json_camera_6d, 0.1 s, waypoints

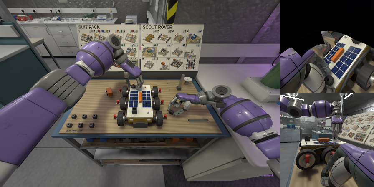R 165 90 522, -56 76 33, -75 -63 17, 10, tips 15 29 124, 15 64 126, 7 45 65, -10 42 58. L -38 -44 559, 0 70 71, -94 -25 25, 35, tips 15 -22 125, 23 -72 125, 7 -72 126, -10 -40 66. Base. Head 0 45. Camera 1322, 0 -71 -70
{"right": {"position": [0.165, 0.090, 0.522], "rotation": [-0.337, 0.158, -0.928, -0.755, -0.635, 0.166], "gripper": 0.010, "thumb": [0.015, 0.029, 0.124], "index": [0.015, 0.064, 0.126], "middle": [0.007, 0.045, 0.065], "ring": [-0.010, 0.042, 0.058]}, "left": {"position": [-0.038, -0.044, 0.559], "rotation": [-0.352, 0.665, -0.659, -0.936, -0.252, 0.245], "gripper": 0.035, "thumb": [0.015, -0.022, 0.125], "index": [0.023, -0.072, 0.125], "middle": [0.007, -0.072, 0.126], "ring": [-0.010, -0.040, 0.066]}, "base": [0.000, 0.000, 0.000], "head": [0.001, 0.780]}

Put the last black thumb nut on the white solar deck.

{"right": {"position": [0.164, 0.079, 0.538], "rotation": [-0.366, 0.026, -0.930, -0.706, -0.659, 0.260], "gripper": 0.000, "thumb": [0.015, 0.036, 0.122], "index": [0.016, 0.056, 0.124], "middle": [0.007, 0.044, 0.065], "ring": [-0.010, 0.041, 0.058]}, "left": {"position": [-0.038, -0.044, 0.560], "rotation": [-0.352, 0.664, -0.659, -0.936, -0.252, 0.245], "gripper": 0.035, "thumb": [0.015, -0.022, 0.125], "index": [0.023, -0.072, 0.125], "middle": [0.007, -0.072, 0.126], "ring": [-0.010, -0.040, 0.066]}, "base": [0.000, 0.000, 0.000], "head": [0.008, 0.780]}
